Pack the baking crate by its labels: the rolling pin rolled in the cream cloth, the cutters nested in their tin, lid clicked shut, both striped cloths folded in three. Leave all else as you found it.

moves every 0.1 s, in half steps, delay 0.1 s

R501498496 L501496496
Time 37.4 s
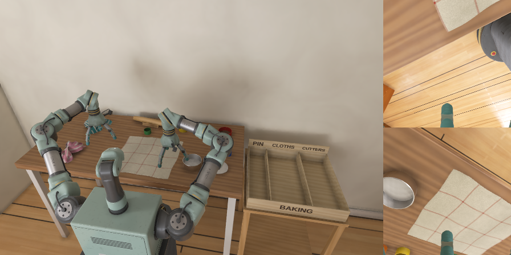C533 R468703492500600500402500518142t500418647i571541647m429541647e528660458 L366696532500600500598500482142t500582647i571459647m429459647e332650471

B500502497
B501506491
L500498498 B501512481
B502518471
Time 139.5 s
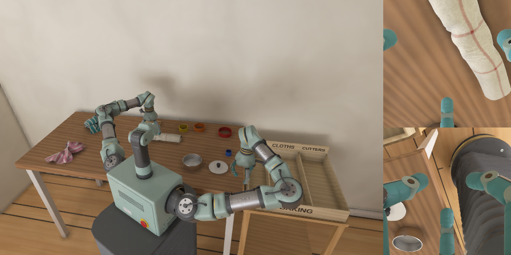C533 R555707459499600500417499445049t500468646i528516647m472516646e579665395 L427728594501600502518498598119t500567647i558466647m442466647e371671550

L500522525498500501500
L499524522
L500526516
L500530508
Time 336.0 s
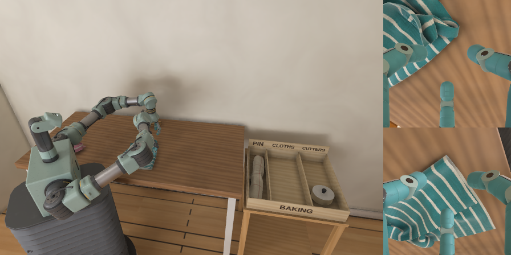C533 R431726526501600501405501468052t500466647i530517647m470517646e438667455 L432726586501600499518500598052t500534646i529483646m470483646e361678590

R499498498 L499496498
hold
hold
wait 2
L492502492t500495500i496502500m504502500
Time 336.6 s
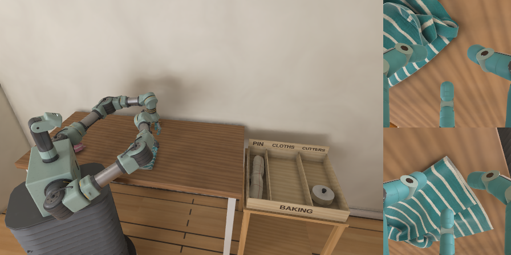C533 R431726526500600500406500467052t500466647i530517647m470517646e438667455 L432726586500600500518500598052t500534646i529483646m470483646e362678590

L482506488
L471514483t500495500i496502500
L466518480t500496500i496502500m504502500
L464522477i497502500
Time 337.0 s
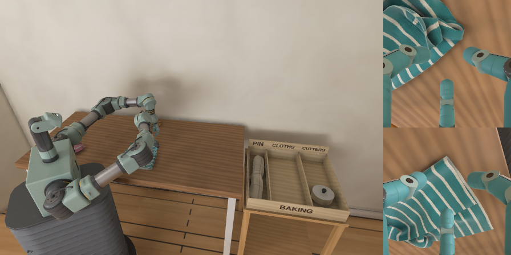C533 R431726526500600500406500467052t500466647i530517647m470517646e438667455 L430727585500600500518500598044t500529646i526485646m474485646e360679591

L468522478t500497499i496503499m504503499
L477530484t500499500i499501500m502501500
L486536490t500496499i495503499m504503499
L493542494t500501501i501499501m499499501
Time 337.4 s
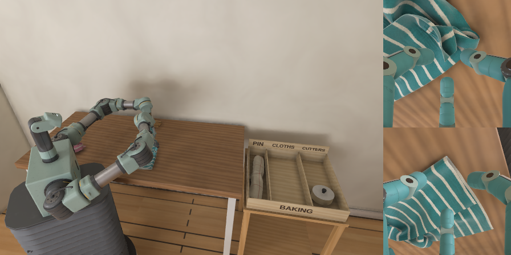C533 R431726526500600500406500467052t500466647i530517647m470517646e438667455 L424733581500600500518500598035t500526646i522487646m478487646e355682594

L497542495m499499501
L499536496
L499526496
hold
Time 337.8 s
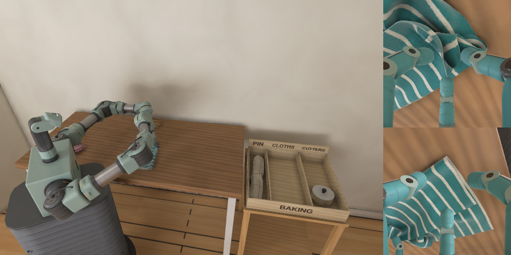C533 R431726526500600500406500467052t500466647i530517647m470517646e438667455 L424740581500600500518500598036t500526647i522487647m477487647e355687594

hold
L499498498
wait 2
Lt500494500i495503500m504503500
hold
Lt500494500i495503500m505503500
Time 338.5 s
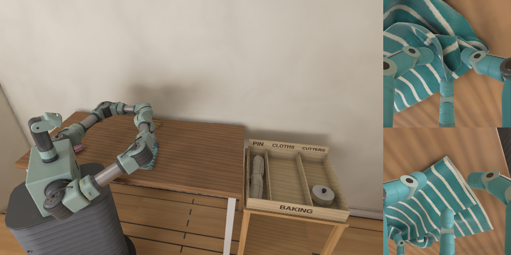C533 R431726526500600500406500467052t500466647i530517647m470517646e438667455 L424741581500600500518500598035t500525647i522487647m478487647e355688595

Lt500494500i495503500m505503500
Lt500494500i495503500m505503500
Lt500494500i495503500m505503500
Lt500494500i495503500m505503500
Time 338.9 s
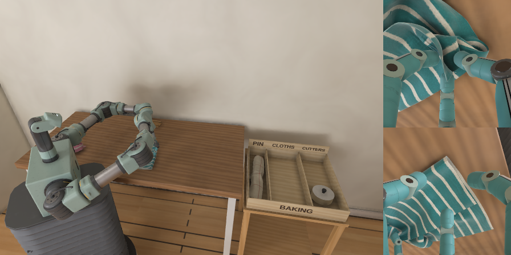C533 R431726526500600500406500467052t500466647i530517647m470517646e438667455 L424741581500600500518500598021t500518647i516491647m483490647e355688595

Lt500494500i495503500m505503500
Lt500494500i495503500m505503500
Lt500494499i494503499m505503499
Lt500494499i494503499m505503499
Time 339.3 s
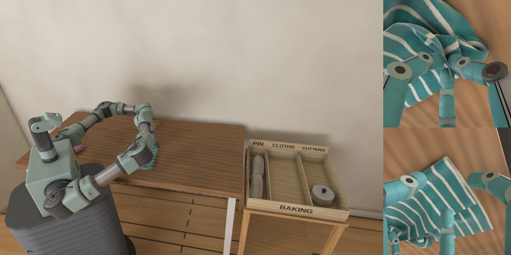C533 R431726526500600500406500467052t500466647i530517647m470517646e438667455 L424741581500600500518500598006t500509647i510494647m490494647e355688595

Lt500494499i494504499m506503499
Lt500498499i497502498
Lt500496498i495504497m504502498
Lt500490495i487508493m511506494
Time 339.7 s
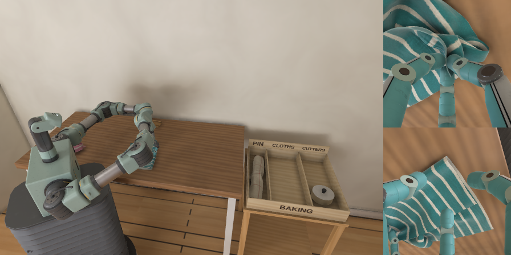C533 R431726526500600500406500467052t500466647i530517647m470517646e438667455 L424741581500600500518500598003t500508648i509494649m491495648e355688595

Lt500484492i480512488m518510488
Lt500481489i476514483m522513484
hold
hold
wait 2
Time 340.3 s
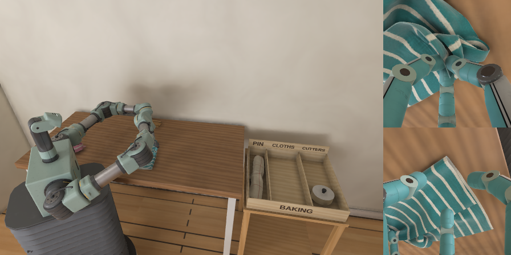C533 R431726526500600500406500467052t500466647i530517647m470517646e438667455 L424741581500600500518500598001t500506647i507494648m492495648e355688595

Li479515484
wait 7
L500488500500492500500
L501480504500484500500
L502468509500474500500
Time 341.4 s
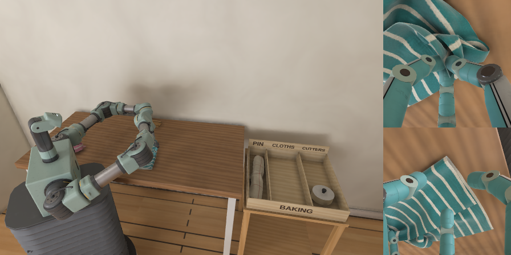C533 R431726526500600500406500467052t500466647i530517647m470517646e438667455 L424741581500600500518500598000t500506647i506494648m492495648e355688595

L504460511500470500500
L505456514500466500500
L505454514500464500500
L503456515500464498500
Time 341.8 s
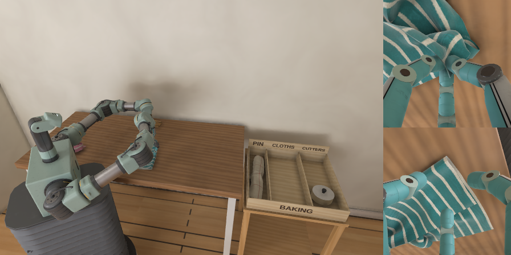C533 R431726526500600500406500467052t500466647i530517647m470517646e438667455 L425736583500600500501500600000t500506647i506494648m492495648e355685594

L501458515500464498500
L496462516499464494500
L494464515496464491500
L492466517494464488500
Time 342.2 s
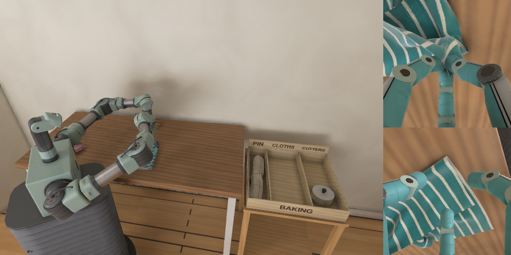C533 R431726526500600500406500467052t500466647i530517647m470517646e438667455 L425728587502600499477501597000t500506647i506494648m492494648e355682594

L492466515494466488500
L490466514494466488500
L490466514496466489500
L490466514494466488500
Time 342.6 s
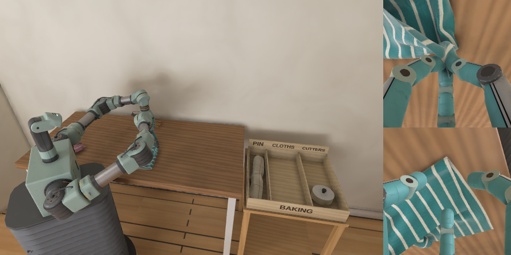C533 R431726526500600500406500467052t500466647i530517647m470517646e438667455 L424723590509600497458507591000t500506647i506493648m493494648e351682596

L493468513496468491500
L493472511496472491500
L495478505497480493500
L496486501
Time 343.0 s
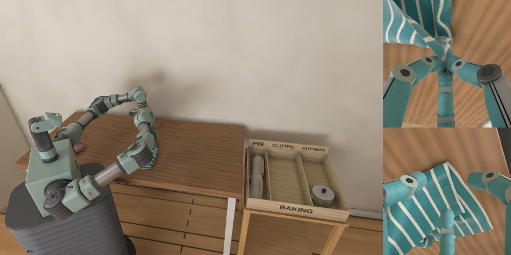C533 R431726526500600500406500467052t500466647i530517647m470517646e438667455 L423718592516599497443512581000t500506647i506493648m493493648e347682597

L498492500
hold
hold
hold
hold
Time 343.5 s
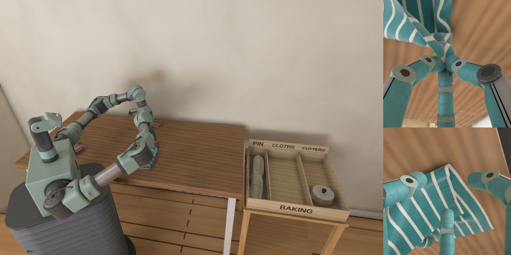C533 R431726526500600500406500467052t500466647i530517647m470517646e438667455 L423717593517598497441513579000t500506647i506493648m493493648e346682597

L488506497499498496500
L480514497497496493500
L467526500496492489500
L461530499495492485500
L457536500494492482500
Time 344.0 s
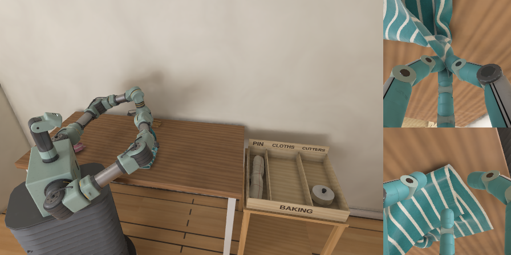C533 R431726526500600500406500467052t500466647i530517647m470517646e438667455 L421720593520598496440515578000t500506647i506493648m493493648e342685599

L457536500494492482500
L459540501493492484500
L463540502495494486500
L467544502494494488500
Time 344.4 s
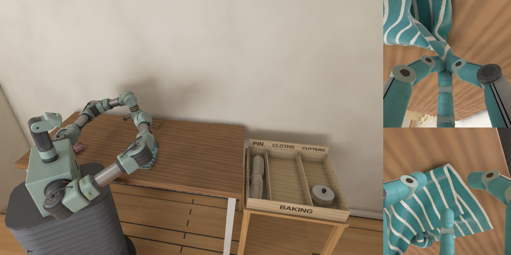C533 R431726526500600500406500467052t500466647i530517647m470517646e438667455 L414726593530595494438524574000t500506647i506493648m493493648e330693602

L469546503496496489500
L469546503496496489500
L469544501496496489500
L475536502496496491500
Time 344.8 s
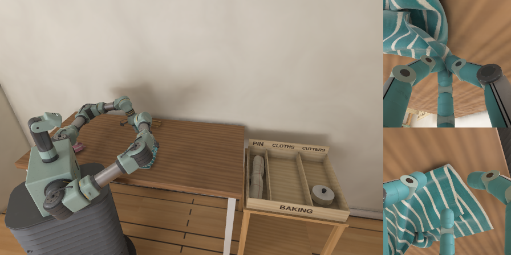C533 R431726526500600500406500467052t500466647i530517647m470517646e438667455 L409734594537593493437530572000t500506647i506493648m493493648e319698603

L482526500497496493500
L490512500499498496500
hold
L499498498
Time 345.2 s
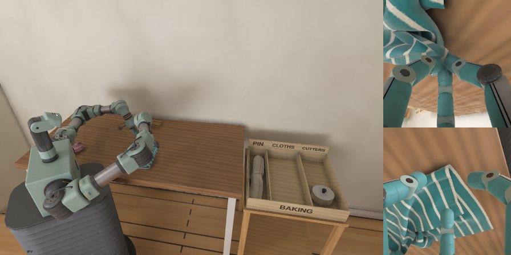C533 R431726526500600500406500467052t500466647i530517647m470517646e438667455 L406740595541591493437534570000t500506647i506493648m493493648e312700602

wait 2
L499498498t500486491i482513486m517513487
Lt500500496i496505494m503505494
Lt500516499i513496498m488496498
Lt500520500i518492500m482492500
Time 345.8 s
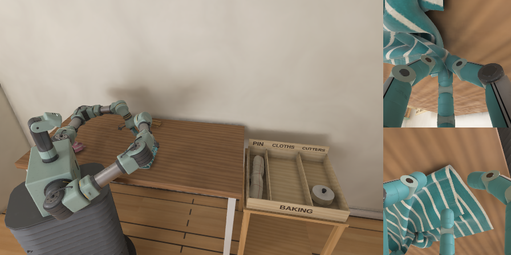C533 R431726526500600500406500467052t500466647i530517647m470517646e438667455 L405740595542591492438534570001t500507646i506494647m493494647e312700602

Lt500519501i518491501m482490502
Lt500509500i510495501m490494501
Lt500503500m497498500
hold
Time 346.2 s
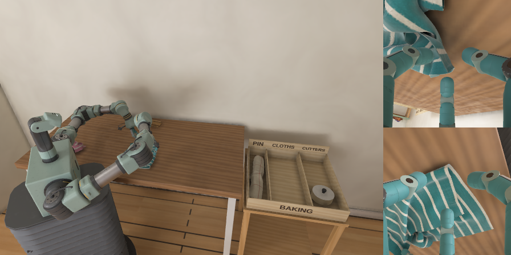C533 R431726526500600500406500467052t500466647i530517647m470517646e438667455 L405740595541591492437534570040t500528646i524486646m476486647e312700602

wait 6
L494494499
L483492502
L472486506
L465480508
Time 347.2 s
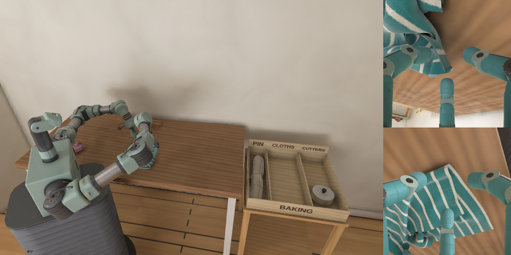C533 R431726526500600500406500467052t500466647i530517647m470517646e438667455 L404740595541591492437534570041t500529646i525486647m475486646e311700602

L468470507
L474460504
L483452502
L490446500
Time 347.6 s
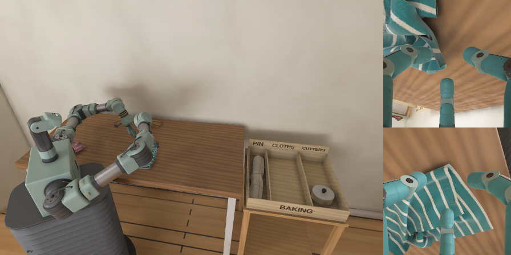C533 R431726526500600500406500467052t500466647i530517647m470517646e438667455 L399735596542591492437535570041t500529646i525486647m475486646e306698602

L496448499
L499458498
L499472498
L499484498
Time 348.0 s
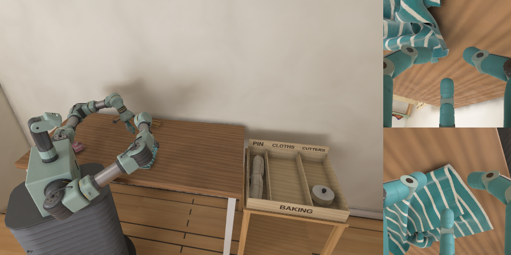C533 R431726526500600500406500467052t500466647i530517647m470517646e438667455 L398728597542591492438534570041t500529646i525486647m475486646e307696602

hold
hold
hold
L510498494501508502500t500507500i506496500m494497500
L518498492505518505500
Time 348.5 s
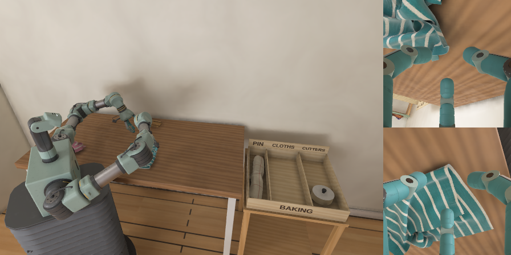C533 R431726526500600500406500467052t500466647i530517647m470517646e438667455 L398726597541591492438534570042t500529646i525486647m475486646e307696602

L533498489508530508500m495497500
L540498487512536511500
L544498486512540511500
L547498484513540513500
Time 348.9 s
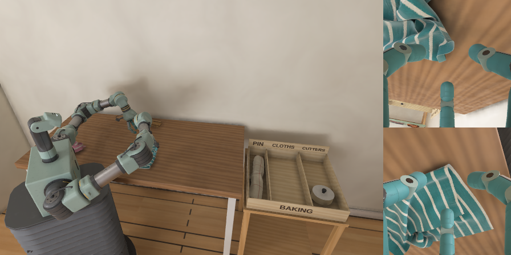C533 R431726526500600500406500467052t500466647i530517647m470517646e438667455 L404727595535593490449528581055t500536646i530482647m469482647e315696603

L546498486513542513500
L547498484513542513500
L546498486512542511500
L547500484512542511500
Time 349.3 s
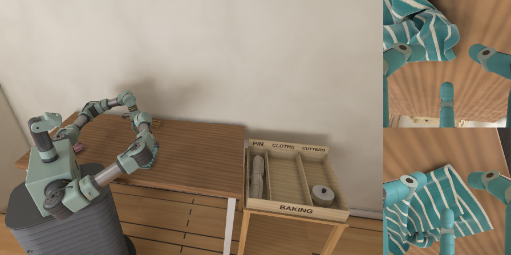C533 R431726526500600500406500467052t500466647i530517647m470517646e438667455 L411727594525596489469519593055t500536646i531482647m469482647e328693602

L546500486512542511500
L547500484514542511500
L545498484513540513500
L545498484513540513500
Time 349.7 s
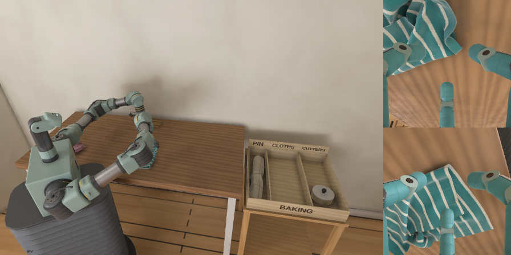C533 R431726526500600500406500467052t500466647i530517647m470517646e438667455 L419728592516598491492511599055t500536646i531482647m469482647e340689600

L545498484511540513500
L547498484512542511500
L547500484512542511500
L544500486514540511500
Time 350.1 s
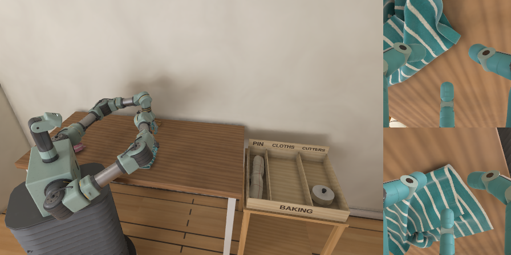C533 R431726526500600500406500467052t500466647i530517647m470517646e438667455 L427728590507600494515505599055t500536646i531482647m469482647e353685595

L536498488510534509500
L525498489509524506500
L514496493505514503500
hold
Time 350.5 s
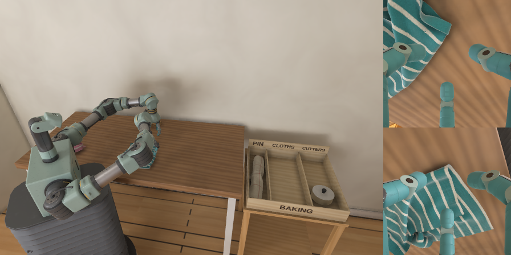C533 R431726526500600500406500467052t500466647i530517647m470517646e438667455 L433729588500600499534500594055t500536646i531482647m469482647e362681590

hold
hold
R500506498500494500500t500503500i497499500m502499500 L499506498500502500500t500496500i497502500m503502500
R502514500500486500500t500504499i495497499m504498499 L501516496500502502500t500497499i497502499m503502499
R503526505501476502500t500502500i498499500m502499500 L501528496499504504500t500494499i492505498m508505498
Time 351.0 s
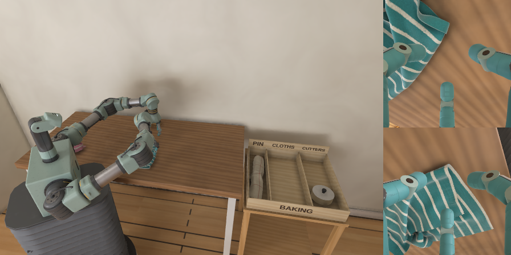C533 R431726526500600500406500466051t500466647i529517647m471517646e438667455 L434728588500600500535500594054t500535646i530483647m470483647e364680589

R504534509501470502500t500503499i496498499m503498499 L501536496499506506500t500499500i499501500m501501500
R504538509503468505500t500500501i501500500m500500501 L501538496499506506500t500497499i496502499m504502499
R504540509501466504500 L501540496499506504500t500500501i500500501m500500501
R504538509503466505500t500499500 L500540498501506504500t500497500i495502499m505502499
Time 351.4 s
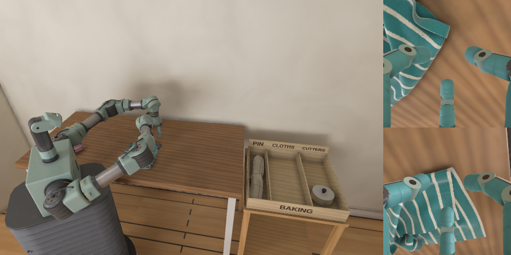C533 R431731527499600501411499454044t500470646i526515646m474515646e438671457 L434733588498600500538501593044t500531646i526485646m474485646e365683589

R504538511503466505500 L501540496501508504500t500501501i502499501m498499501
R502538511503466503500 L500540498501506504500
R504540509503466503500 L503538497499506504500i504498501
R503546507501470502500 L501540496
